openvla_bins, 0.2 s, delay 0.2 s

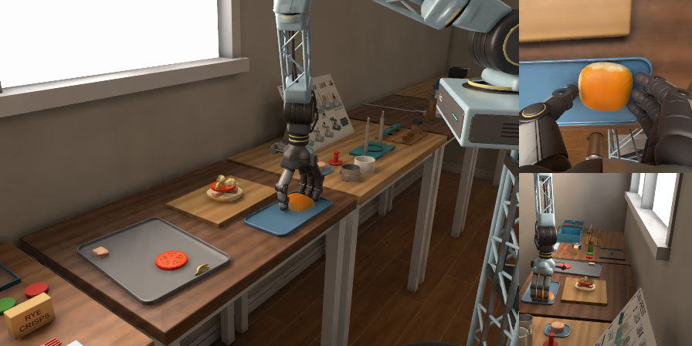R 116 75 1400, 0 93 36, 69 -27 67, 93, tips 0 -60 176, 30 56 178, 0 56 178, -30 56 178. Base. Camera 606, 0 -93 -36

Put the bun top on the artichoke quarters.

128 128 128 128 128 128 114 128 131 128 128 126 128 128 126 128 128 128 128 128 128 128
